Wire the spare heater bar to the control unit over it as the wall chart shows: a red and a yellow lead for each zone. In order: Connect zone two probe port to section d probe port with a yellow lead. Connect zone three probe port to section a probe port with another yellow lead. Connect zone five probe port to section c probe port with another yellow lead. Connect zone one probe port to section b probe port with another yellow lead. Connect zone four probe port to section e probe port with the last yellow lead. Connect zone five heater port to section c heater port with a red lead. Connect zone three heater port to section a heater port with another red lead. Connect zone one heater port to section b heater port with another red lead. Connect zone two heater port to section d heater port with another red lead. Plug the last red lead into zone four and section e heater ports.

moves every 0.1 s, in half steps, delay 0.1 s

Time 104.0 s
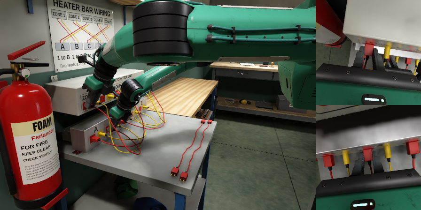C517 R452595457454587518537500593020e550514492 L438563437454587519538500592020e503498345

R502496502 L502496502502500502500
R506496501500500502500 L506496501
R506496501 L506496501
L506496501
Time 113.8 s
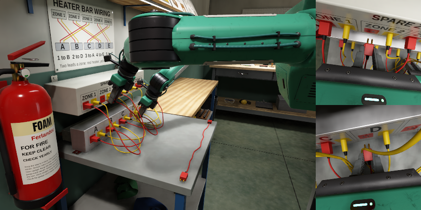C517 R477595501454587518537500593020e567499539 L454563458454587519539500592020e501501356

R489496505500500502500 L489496505502498500500
hold
hold
hold
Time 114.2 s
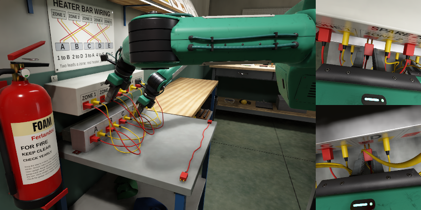C517 R475595502453587518537501593020e567499538 L452563459454587519538500593020e501501358

hold
hold
R500498500502502500500 L500498500500502502500
R500498500 L500498500
R496498502 L496498502
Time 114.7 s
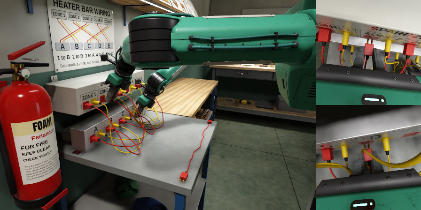C517 R474595503453586519538500593020e567499538 L451563459453586519538500592020e501501358

R490498503 L490498503
R483498506 L485498507
R477498510502500502500 L477498510
R471498513 L469498513502500504500e500498522
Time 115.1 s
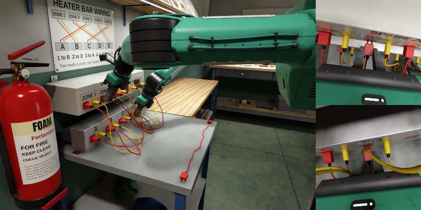C517 R473595503454587519538500593020e566500537 L450563459454587519539500592020e501501360

R468498515502500504500 L467498513
R468498515 L467498513
hold
L475498510
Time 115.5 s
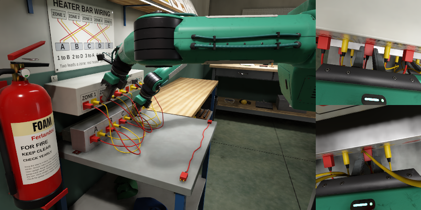C517 R471595504455587519538499593020e565502535 L448563460454587519539501592020e501501363

hold
L477498510
R485498507 L483498506
R494498503502500504500 L494498503502500504500
